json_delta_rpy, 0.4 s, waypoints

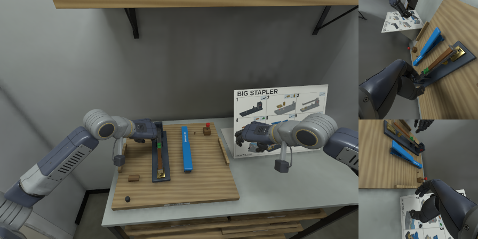R 525 -214 142, 32 -19 -93, 49 87 0, 46, tips 15 16 124, 24 77 125, 6 77 125, -10 40 66, -21 39 60. L 532 175 124, 43 17 -89, -38 92 -1, 11, tips 15 -29 124, 15 -65 125, 6 -44 72, -10 -41 64, -21 -39 59. Base. Camera 117 8 610, 75 8 -66, 10 -100 0

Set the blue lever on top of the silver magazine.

{"right": {"position": {"x": 14.1, "y": 155.4, "z": -24.5}, "rotation": {"roll": 3.6, "pitch": 6.1, "yaw": 25.2}, "thumb": {"thumb_x": 0.1, "thumb_y": -0.6, "thumb_z": 0.0}, "index": {"index_x": 0.0, "index_y": 0.4, "index_z": -0.8}, "middle": {"middle_x": 0.0, "middle_y": 0.1, "middle_z": 0.0}, "ring": {"ring_x": 0.0, "ring_y": -0.1, "ring_z": -0.1}, "little": {"little_x": -0.6, "little_y": 0.1, "little_z": -0.5}}, "left": {"position": {"x": -12.6, "y": 102.0, "z": 29.6}, "rotation": {"roll": -0.1, "pitch": 2.7, "yaw": 17.2}, "grip": 0.12, "thumb": {"thumb_x": -0.2, "thumb_y": 0.2, "thumb_z": 0.0}, "index": {"index_x": -0.1, "index_y": 0.3, "index_z": -0.1}, "middle": {"middle_x": 0.0, "middle_y": 0.1, "middle_z": 2.7}, "ring": {"ring_x": 0.0, "ring_y": 1.0, "ring_z": 2.1}, "little": {"little_x": 0.1, "little_y": 0.0, "little_z": 0.7}}}
